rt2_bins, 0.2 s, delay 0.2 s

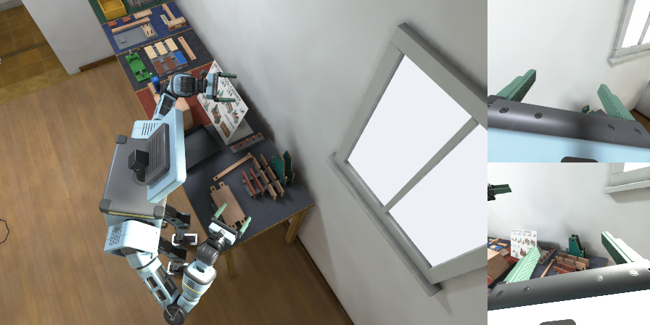R 437 -122 459, 50 86 -7, 86 -50 4, 110. L 403 429 601, 100 -1 -7, -2 -97 -23, 110. Base. Camera 487 -617 1791, -2 48 -87, 100 3 0

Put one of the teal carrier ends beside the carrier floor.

0 128 128 128 128 128 128 0 139 124 105 133 144 115 0 128 128 128
